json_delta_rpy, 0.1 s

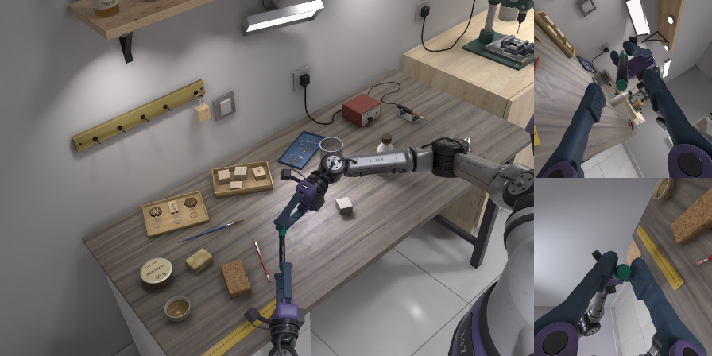R 602 -252 188, 48 83 -27, -4 -28 -96, 15. L 573 -125 154, 21 -95 24, -31 17 93, 48. Camera 355 641 1162, 22 -72 -66, -97 -23 -7

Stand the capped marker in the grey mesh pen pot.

{"right": {"position": {"x": -1.0, "y": -20.0, "z": 3.5}, "rotation": {"roll": -2.5, "pitch": 0.1, "yaw": -0.5}, "grip": 0.00}, "left": {"position": {"x": -2.5, "y": 7.1, "z": -3.1}}}
